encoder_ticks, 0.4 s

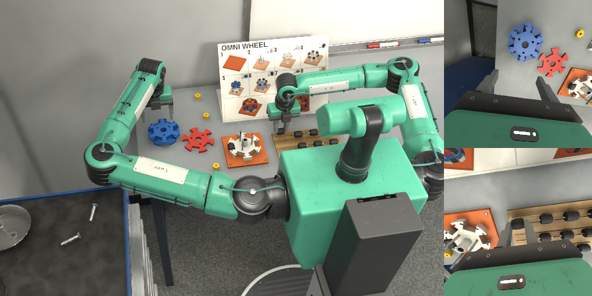R joints 93 15 -100 97 -88 80 -101, 537 25 56, 0 0 -100, 4 -100 0, 27. L joints 106 69 -102 97 96 -92 27, 568 468 158, 0 0 -100, 0 -100 0, 85. Torso joints 572. Base. Camera -615 450 1362, 64 -11 -76, -17 -99 1
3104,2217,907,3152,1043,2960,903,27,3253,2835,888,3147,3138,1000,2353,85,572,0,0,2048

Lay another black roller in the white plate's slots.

3105,2083,935,2961,1070,2992,700,13,3253,2835,888,3148,3138,1000,2354,85,572,0,0,2048
